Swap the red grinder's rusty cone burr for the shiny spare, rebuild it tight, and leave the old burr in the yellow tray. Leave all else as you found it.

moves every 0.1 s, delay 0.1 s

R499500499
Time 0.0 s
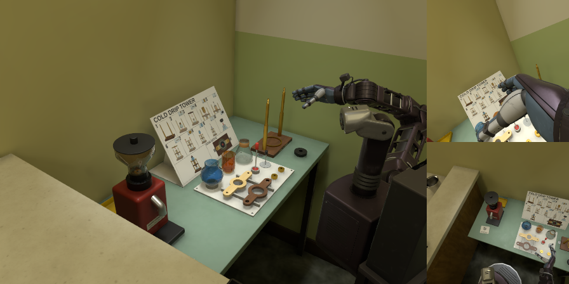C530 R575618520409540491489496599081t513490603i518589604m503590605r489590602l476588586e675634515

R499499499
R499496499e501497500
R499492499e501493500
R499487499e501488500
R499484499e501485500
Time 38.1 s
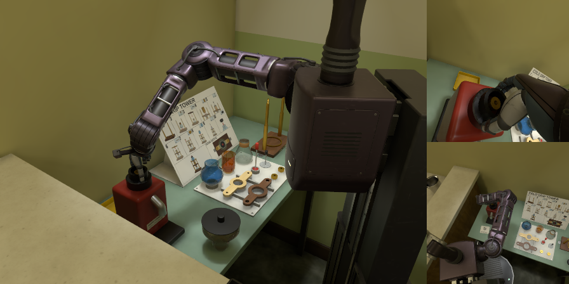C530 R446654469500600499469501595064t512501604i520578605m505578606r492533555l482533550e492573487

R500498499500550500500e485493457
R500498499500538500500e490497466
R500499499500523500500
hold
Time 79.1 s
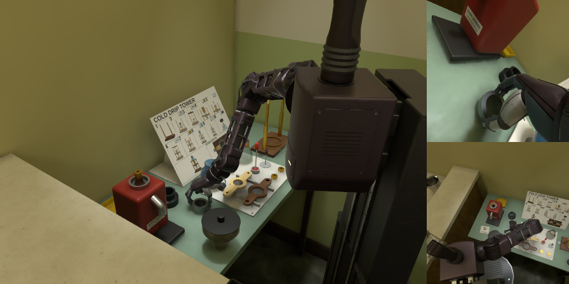C530 R490708496501600500402501519053t513505605i520570605m505571605r491536547l482535543e539606518

R500502499
hold
hold
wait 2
Re494499499
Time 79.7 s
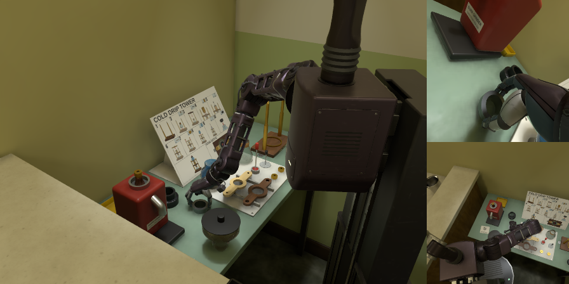C530 R490709496501600500402501519053t513505605i520570605m505571605r491536547l482535543e538608517

Re490496499
Re487495498
Rt500523497m500488497e487495497
R500500499t500511500i500495500m500494499
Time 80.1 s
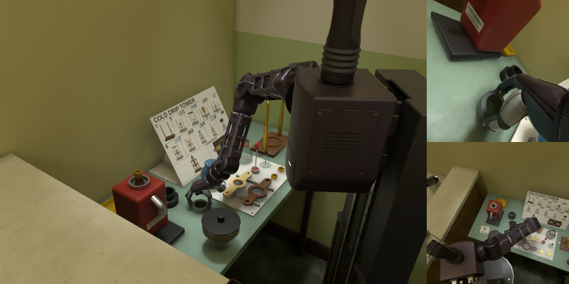C530 R490709496501600500402501519053t513505605i520570605m505571605r491536547l482535543e535607517

R500500499500499500500t500499500i500501500m500501500
Rt500498500i500503500m500503500
R500500499500500500500t500496500i500504500m500504500
R499495499t500492500i500511500m500510500r500500501l500500501
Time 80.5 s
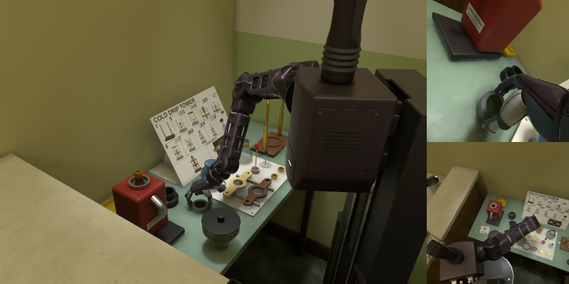C530 R490709496500600500402501518058t513502605i520572605m505573605r491536547l482535543e533606516

R498486497t500494500i500509500r500499503l500499503
R494475495500502502500t500498500m500505500r500498506l501498505
R489467492501504504500i500501500
R483459487502506510500l500500503
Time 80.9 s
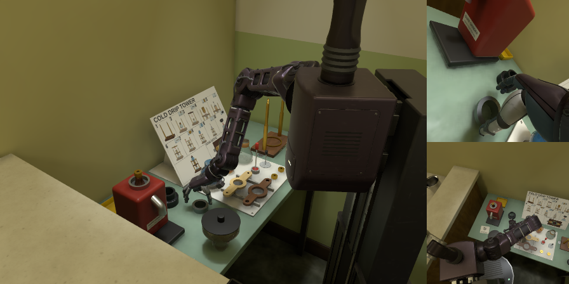C530 R489703495499600500402499520072t513497605i520582605m505581605r491534551l482533546e534603518

R478453483504509517500r500500502l500500502e502491504
R474449480506512520500e496496500
R471449479506513518500r500500502l500500501e488498496
R470449478504514511500l501500501e482496494
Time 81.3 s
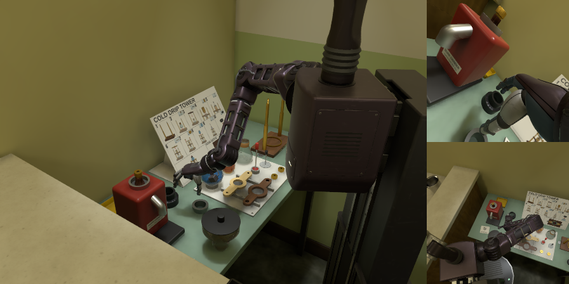C530 R479684489478597508408477532072t513497605i520582606m505581605r491534554l482533549e535599519

R468449478502515506500e476493492
R475462474498512501500e462482486
R485479480498507499500e448464478
R491485496501504499500e449449476
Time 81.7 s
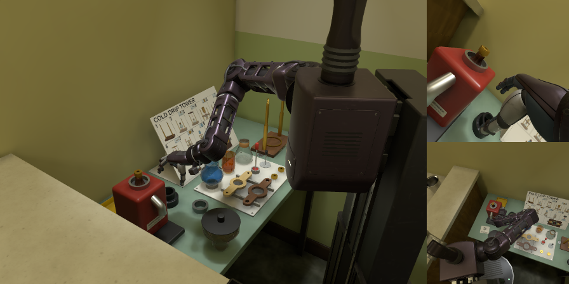C530 R468667480473596512417471547072t513497605i520582606m505581605r491534555l482533550e525595516

R494486505503504499500e465457480
R495487503501504499500e481472487
R496490498500503499500e489486491
R495491496500502499500e494490494
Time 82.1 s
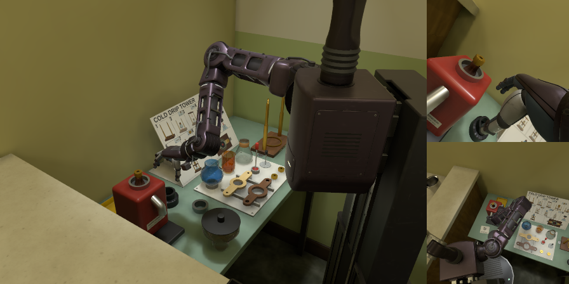C530 R465662481475596515419471551072t513497605i520582606m505581605r491534555l482533550e510580508

R495491495500502499500e494491494
R494491495499503499500e494490494
R495491496499503499500e494491493
R495490496500503499500e495489495
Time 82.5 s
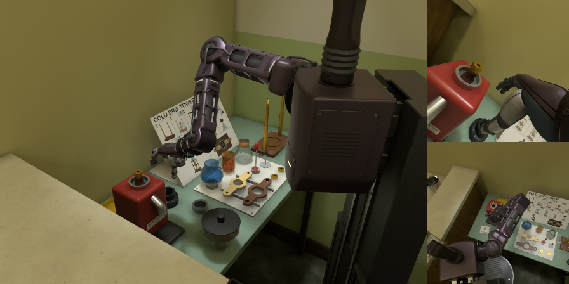C530 R463658480477596515421472554072t513497605i520582606m505581605r491534555l482533550e507576506

R491484494498504497500e497488495
R480469488493508490500e499475495
R471458484489511485500
R467456480488511485500
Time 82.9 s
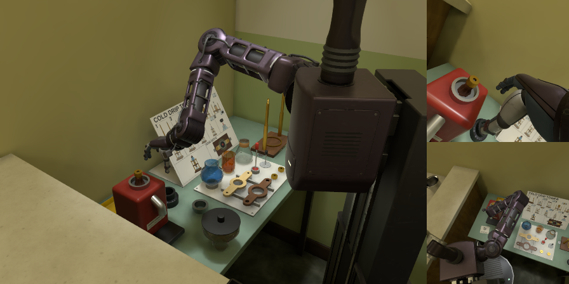C530 R457650477487598511424483562072t513497605i520582606m505581605r491534555l482533550e505569504

R471469480490508489500
R480491485494504494500
R489508492497502498500
R496510497
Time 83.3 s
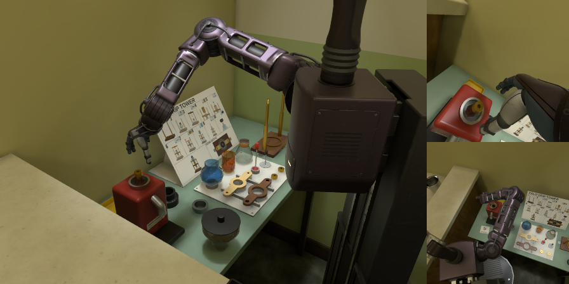C530 R447641470500600500429500570072t513497605i520582606m505581605r491534555l482533550e502561498

hold
hold
R502500499501500500500
hold
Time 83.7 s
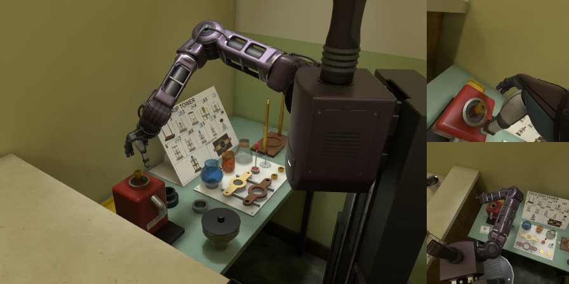C530 R447643470500600499429500570072t513497605i520582606m505581605r491534555l482533550e501562497

R500501499500503500500t499509500i500491500m500490500
R500504498500512500500t499511500i500489500m500488500e492501490
R499507497500522500500t500510500i500490500m500488500e486506483
R499510496500533500500t500510500i500490500m500490500e480504472
